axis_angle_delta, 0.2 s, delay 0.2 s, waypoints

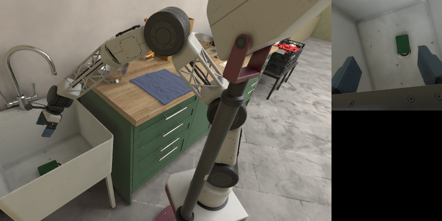R 441 785 929, -20 54 -82, 94 35 0, 93. Camera -385 516 1639, 73 -33 -60, -33 -94 12

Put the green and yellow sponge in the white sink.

done
